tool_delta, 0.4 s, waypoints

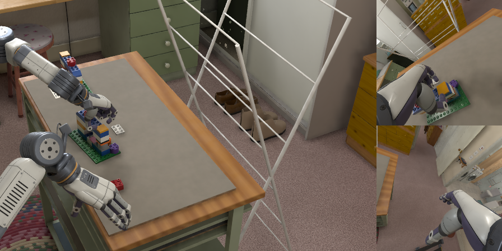R -164 920 859, 0 100 0, 100 0 -9, 96, tips 15 -12 123, 21 106 124, 4 106 125, -13 107 122, -28 104 102. L -239 1092 1405, 0 100 0, -78 0 -63, 22, tips 18 -22 109, 16 -74 111, 6 -43 74, -10 -40 66, -21 -39 60. Base. Camera 1214, 2 61 79, 100 -4 0

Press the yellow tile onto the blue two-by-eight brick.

R499499499500500500500 L459513439500500500511t498508499i500495498m500500500r500500500l500500500 B500500500
